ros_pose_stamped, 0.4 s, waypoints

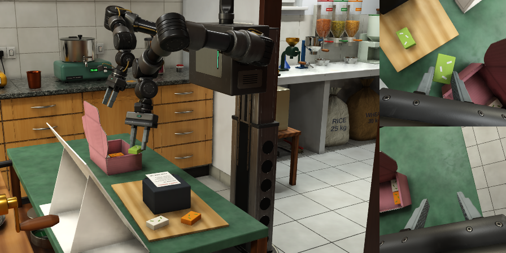R 491 -262 187, 42 0 -91, 0 -100 0, 60. L 525 171 113, 27 24 -93, 65 -76 0, 35. Base. Camera 1121 1677 618, -46 -85 -26, -88 47 0
right_pose: {position: {x: 0.4909, y: -0.2620, z: 0.1865}, orientation: {x: -0.976, y: 0.000, z: -0.216, w: 0.001}}
right_gripper: {position: 0.0600}
left_pose: {position: {x: 0.5246, y: 0.1710, z: 0.1134}, orientation: {x: -0.923, y: -0.337, z: -0.172, w: 0.065}}
left_gripper: {position: 0.0351}
base: {forward: 0.0000, left: 0.0000, turn_left: 0.000}

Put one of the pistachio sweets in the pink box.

right_pose: {position: {x: 0.4909, y: -0.2620, z: 0.1864}, orientation: {x: -0.976, y: 0.000, z: -0.216, w: 0.001}}
left_pose: {position: {x: 0.5375, y: 0.0778, z: 0.1036}, orientation: {x: -0.975, y: -0.126, z: -0.184, w: 0.023}}
left_gripper: {position: 0.0302}
base: {forward: 0.0000, left: 0.0000, turn_left: -0.001}
